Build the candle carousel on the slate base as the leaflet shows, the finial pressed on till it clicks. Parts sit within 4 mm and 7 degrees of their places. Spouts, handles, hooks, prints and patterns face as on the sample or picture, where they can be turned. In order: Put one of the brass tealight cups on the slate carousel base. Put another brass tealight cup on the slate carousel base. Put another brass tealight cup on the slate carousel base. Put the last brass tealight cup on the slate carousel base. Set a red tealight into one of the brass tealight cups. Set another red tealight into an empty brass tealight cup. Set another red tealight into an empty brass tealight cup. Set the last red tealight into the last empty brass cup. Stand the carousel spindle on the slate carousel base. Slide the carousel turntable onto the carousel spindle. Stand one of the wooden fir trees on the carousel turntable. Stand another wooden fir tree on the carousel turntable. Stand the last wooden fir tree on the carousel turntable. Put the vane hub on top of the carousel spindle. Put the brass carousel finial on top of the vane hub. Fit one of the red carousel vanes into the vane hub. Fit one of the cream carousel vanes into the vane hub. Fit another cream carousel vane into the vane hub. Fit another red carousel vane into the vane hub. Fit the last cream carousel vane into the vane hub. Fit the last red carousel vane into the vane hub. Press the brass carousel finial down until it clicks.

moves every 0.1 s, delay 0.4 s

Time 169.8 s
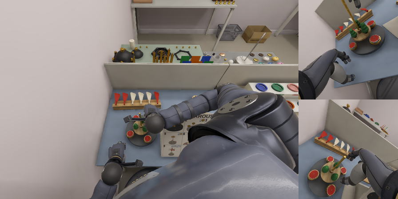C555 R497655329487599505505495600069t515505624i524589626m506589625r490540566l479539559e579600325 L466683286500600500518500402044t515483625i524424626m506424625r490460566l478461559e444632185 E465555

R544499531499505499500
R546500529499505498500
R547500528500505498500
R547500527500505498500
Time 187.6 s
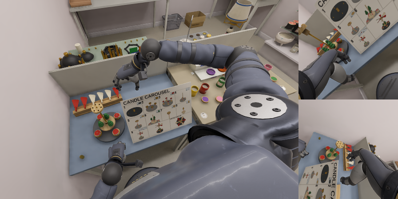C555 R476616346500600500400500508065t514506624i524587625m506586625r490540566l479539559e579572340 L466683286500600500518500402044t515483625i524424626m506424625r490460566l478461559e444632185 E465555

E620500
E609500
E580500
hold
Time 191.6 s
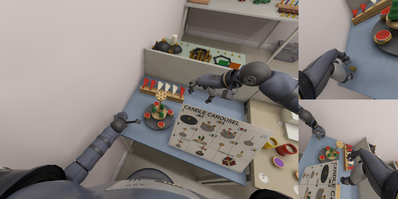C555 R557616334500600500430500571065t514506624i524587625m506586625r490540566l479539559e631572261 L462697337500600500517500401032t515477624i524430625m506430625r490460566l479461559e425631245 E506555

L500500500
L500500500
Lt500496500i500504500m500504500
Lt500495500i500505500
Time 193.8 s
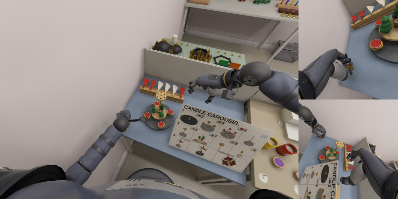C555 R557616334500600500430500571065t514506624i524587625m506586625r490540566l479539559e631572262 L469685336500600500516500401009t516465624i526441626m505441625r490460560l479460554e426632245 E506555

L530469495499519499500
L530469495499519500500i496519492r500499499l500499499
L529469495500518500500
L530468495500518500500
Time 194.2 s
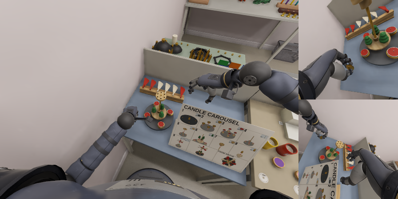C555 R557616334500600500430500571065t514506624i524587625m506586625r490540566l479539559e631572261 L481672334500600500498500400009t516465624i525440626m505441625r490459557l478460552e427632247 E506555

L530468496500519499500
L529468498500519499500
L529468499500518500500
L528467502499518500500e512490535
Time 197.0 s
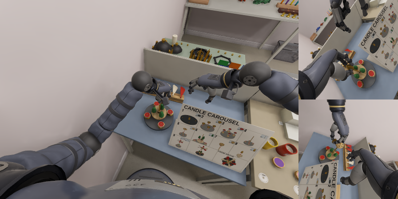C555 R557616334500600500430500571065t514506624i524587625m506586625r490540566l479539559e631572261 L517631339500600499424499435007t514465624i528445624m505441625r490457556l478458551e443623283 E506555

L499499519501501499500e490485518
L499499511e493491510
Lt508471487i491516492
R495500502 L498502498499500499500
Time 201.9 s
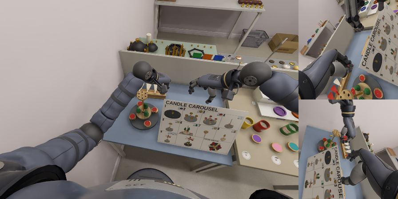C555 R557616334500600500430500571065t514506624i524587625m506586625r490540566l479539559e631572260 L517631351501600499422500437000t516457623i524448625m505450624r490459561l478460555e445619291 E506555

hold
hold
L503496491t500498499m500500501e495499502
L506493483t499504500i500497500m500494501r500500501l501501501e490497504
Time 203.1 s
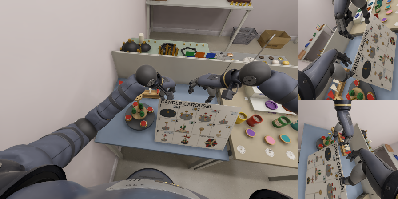C555 R557616334500600500430500571065t514506624i524587625m506586625r490540566l479539559e631572262 L522626339501600500422501437024t515473624i524434626m506434625r490460565l479462558e439615294 E506555

hold
hold
Le506505494
Le516514484
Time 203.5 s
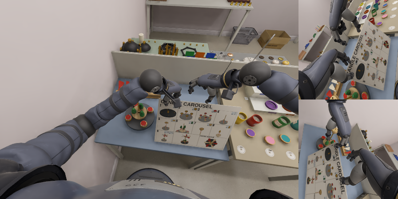C555 R557616334500600500430500571065t514506624i524587625m506586625r490540566l479539559e631572262 L525622330501600500422501437030t515476624i523431625m507431625r490460566l479461560e439614296 E506555

Le524519476
Le528518473
Le530516473
Le526512477
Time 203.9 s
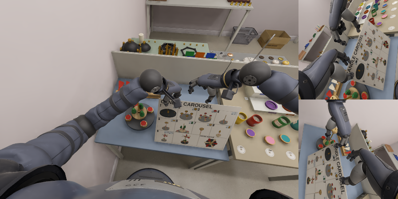C555 R557616334500600500430500571065t514506624i524587625m506586625r490540566l479539559e631572261 L525622330501600499422500437030t515476624i523431625m507431625r490460566l479461560e440615295 E506555

hold
hold
hold
hold
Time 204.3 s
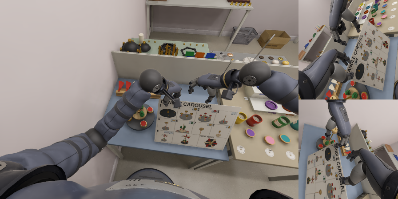C555 R557616334500600500430500571065t514506624i524587625m506586625r490540566l479539559e631573262 L525622330501600499422500437030t515476624i523431625m507431625r490460566l479461560e453623282 E506555

B500500495
B500500485
B500500474
L502500499 B500500464
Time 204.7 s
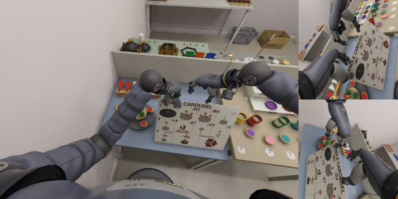C555 R557616334500600500430500571065t514506624i524587625m506586625r490540566l479539559e631572261 L525622330501600499422500437030t515476624i523431625m507431625r490460566l479461560e454624281 E506555

R502500499 B500500455
B500500446
B500500439
B500500432
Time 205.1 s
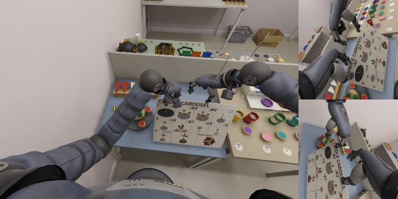C555 R557616334500600500430500571065t514506624i524587625m506586625r490540566l479539559e632572259 L525622330501600499422500437030t515476624i523431625m507431625r490460566l479461560e456624282 E506555

B500500427
R501500499 L501499499 B500500423
B500500421
B500500419
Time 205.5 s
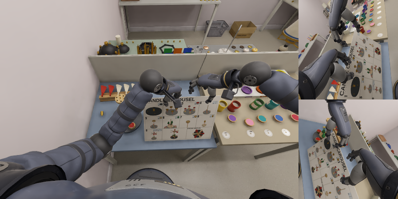C555 R557616334500600500430500571065t514506624i524587625m506586625r490540566l479539559e631572261 L525622330501600499422500437030t515476624i523431625m507431625r490460566l479461560e454624281 E506555

L500500500 B500500419
B500500420
B500500423
B500500427
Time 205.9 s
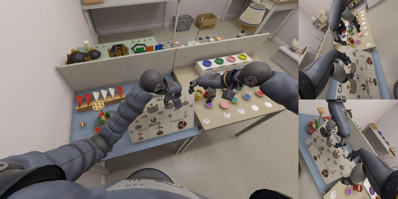C555 R557616334500600500430500571065t514506624i524587625m506586625r490540566l479539559e631572261 L526622330501600499422500437030t515476624i523431625m507431625r490460566l479461560e455623281 E506555

B500500433
B499500440
B499500448
R498499500 L498500500 B500500456
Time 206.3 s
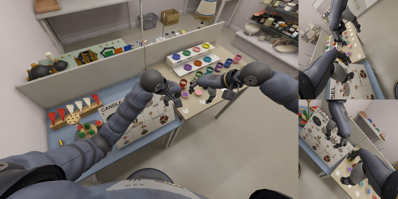C555 R557616334500600500430500571065t514506624i524587625m506586625r490540566l479539559e631572261 L526622330501600499422500437030t515476624i523431625m507431625r490460566l479461560e455623281 E506555

B500500465
B500500475
B500500486
R498500500 L498500500 B503500496
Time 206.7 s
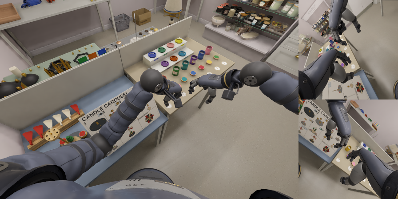C555 R557616334500600500430500571065t514506624i524587625m506586625r490540566l479539559e631572259 L526622330501600499422500437030t515476624i523431625m507431625r490460566l479461560e455623282 E506555

B514500500
B530500501
B543500501
B549500501
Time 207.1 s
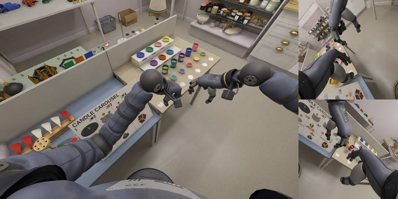C555 R557616334500600500430500571065t514506624i524587625m506586625r490540566l479539559e631572262 L525622330501600499422500437030t515476624i523431625m507431625r490460566l479461560e454624282 E506555

B546500501
B535500500
B518500500
B505500502
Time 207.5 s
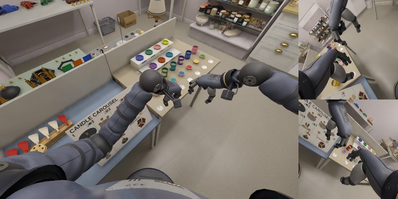C555 R557615334500600501430500571065t515506624i524587625m506586625r490540566l479539559e631573263 L525622331501600500422501437030t515476624i523431625m507431625r490460566l479461560e455624283 E506555

B499500507
B499500513
B499500520
B500500527
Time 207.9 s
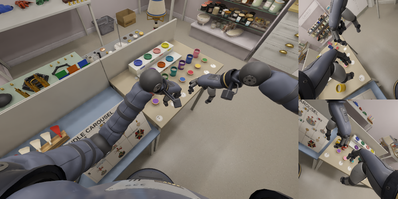C556 R557617332500600499430501571065t514506624i524587625m506586625r490540566l479539559e630572258 L525623329501600498422500437030t515476624i523431625m507431625r490460566l479461560e454623278 E506555

R499503507 B501500533
B501500539
L498498496 B500500545
L498498497 B499500550
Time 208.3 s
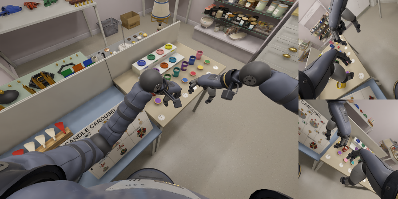C555 R557615334500600501430500571065t514506624i524587625m506586625r490540566l479539559e631573264 L525622331501600500422501437030t515476624i523431625m507431625r490460566l479461560e454624284 E506555

B500500555
B500500560
B500500565
L499500500 B500500569
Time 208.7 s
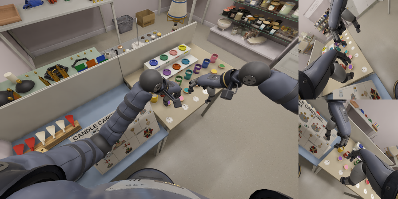C555 R557616334500600500430500571065t514506624i524587625m506586625r490540566l479539559e631573262 L525622330501600499422500437030t515476624i523431625m507431625r490460566l479461560e454624281 E506555

R498499499 B500500573
B500500576
L499500500 B500500579
R500500500 B500500581
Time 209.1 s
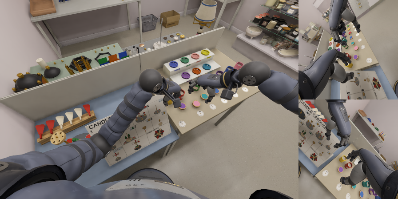C555 R556616334500600500430500571065t514506624i524587625m506586625r490540566l479539559e630573261 L525623330501600499422500437030t515476624i523431625m507431625r490460566l479461560e454624281 E506555

B500500584
B500500585
B500500586
B500500587
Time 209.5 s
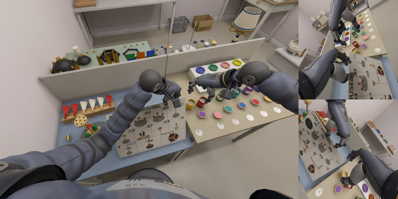C555 R556616334500600500430500571065t514506624i524587625m506586625r490540566l479539559e629573266 L525622330501600499422500437030t515476624i523431625m507431625r490460566l479461560e452624280 E506555

B500500587
B500500586
B500500585
B500500584
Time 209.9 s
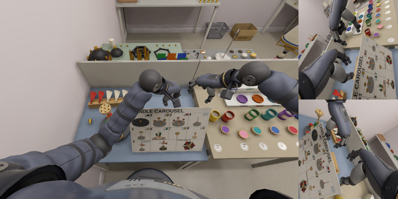C555 R556616334500600500430500571065t514506624i524587625m506586625r490540566l479539559e631573262 L525622330501600499422500437030t515476624i523431625m507431625r490460566l479461560e454624281 E506555

B500500582
B500500579
B500500576
B500500572
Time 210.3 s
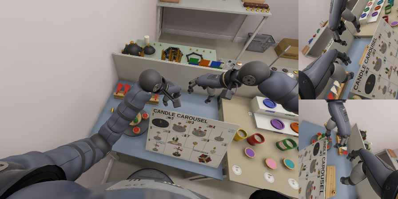C555 R556616334500600500430500571065t514506624i524587625m506586625r490540566l479539559e631573262 L525622330501600499422500437030t515476624i523431625m507431625r490460566l479461560e454624281 E506555

B500500569
B500500565
B500500560
B500500554
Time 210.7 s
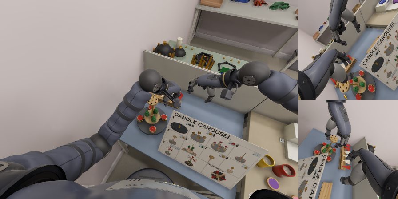C555 R556616334500600500430500571065t514506624i524587625m506586625r490540566l479539559e631573262 L525622330501600499422500437030t515476624i523431625m507431625r490460566l479461560e454624281 E506555

B500500549
L501500499 B500500544
R501500499 B500500539
B500500533
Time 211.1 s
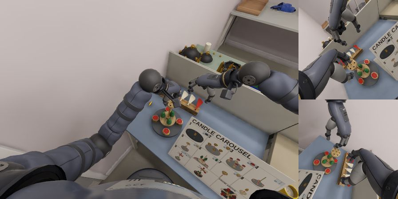C555 R556616334500600500430500571065t514506624i524587625m506586625r490540566l479539559e631573262 L525622330501600499422500437030t515476624i523431625m507431625r490460566l479461560e454624281 E506555

B500500526
B500500519
B500500513
R502499499 L502500499 B500500507
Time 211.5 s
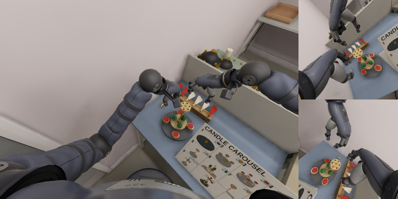C555 R556616334500600500430500571065t514506624i524587625m506586625r490540566l479539559e631573262 L525622330501600499422500437030t515476624i523431625m507431625r490460566l479461560e454624281 E506555

hold
hold
L500499500
R499500500
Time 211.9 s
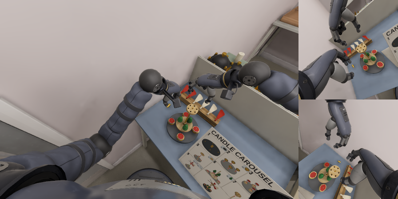C555 R557616334500600500430500571065t514506624i524587625m506586625r490540566l479539559e631573262 L525622330501600499422500437030t515476624i523431625m507431625r490460566l479461560e454624281 E506555

hold
hold
hold
E490500
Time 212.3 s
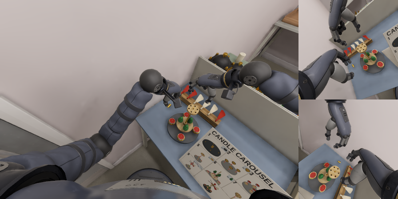C555 R557616334500600500430500571065t514506624i524587625m506586625r490540566l479539559e631572261 L525622330501600499422500437030t515476624i523431625m507431625r490460566l479461560e454624282 E506555

E465500
E433500
E411500
E408500
E428500
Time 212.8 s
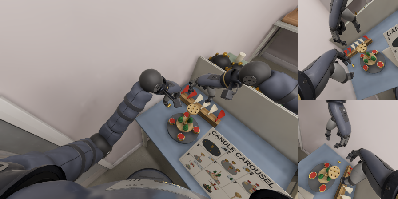C555 R556616334500600500429500571065t514506624i524587625m506586625r490540566l479539559e631573262 L525622330501600499423500437030t515476624i523431625m507431625r490460566l479461560e454624281 E505555

hold
hold
hold
hold
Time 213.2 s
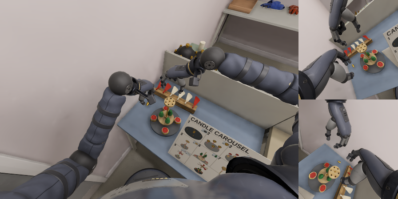C555 R522616346500600500411500545065t514506624i524587625m506586625r490540566l479539559e615572301 L493622333501600500446500416030t515476624i523431625m507431625r490460566l479461560e441624264 E487555

hold
hold
hold
Rt501509500i500491500m500492500 L498497495e491499500
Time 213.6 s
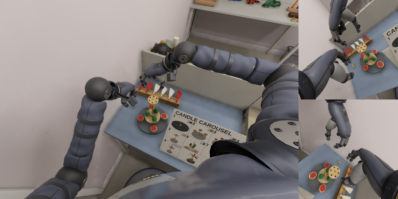C555 R505616348500600500405500532065t514506624i524587625m506586625r490540566l479539559e603573317 L478622331501600500459500409030t515476624i523431625m507431625r490460566l479461560e437624255 E479555

Rt501513500i500487500m500488500 L495495488501498500500e481498498
Rt500513500i500488500m500488500 L491503478502494500500e475504483
R499499499t500510500i500495500m500495500 L488516469502491499500
R494497497501500500500t500502500i500495500m500495500 L485527462503488498500
R487497494502500499500t500502500i500497500 L485532459504487499500
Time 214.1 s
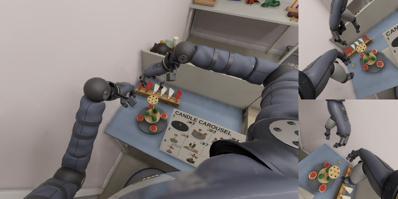C555 R504616348500600500405500532056t515511624i524581625m506582625r490540566l479539559e603572317 L477621329501600500459501409030t515476624i523431625m507431625r490460566l479461560e435623255 E479555

R477505490506500498500i500499500m500499500 L483535459504486499500
R468515487510501496500t500508499i499497499m500497499r500500498l500500499 L481536461504485499500
R462525485514501495500t500501500i500499500m500499500r499500500l501500500 L479537463504485500500
R458530484516501495500t500506499i500496500m500496500r500500499l500500499 L476537464504486501500
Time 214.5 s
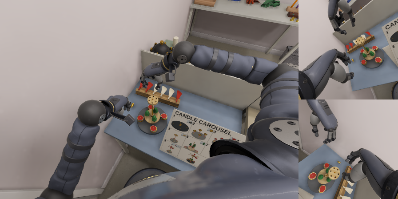C555 R503615348500600501405500532036t515521624i524571625m506572625r490540566l479539559e603573318 L472629316503600505474505404030t515476624i523431625m507431625r490460566l479461560e427628241 E479555

R458533483516501495500t500498501i500501501m500501501r500500501l500500501 L474537466504486500500
R458533483517501494500 L472537468504486500500
R459534483517501494500i500502500 L469537471504485501500
R459535483517501494500e445529495 L467537474504485502500e502480455
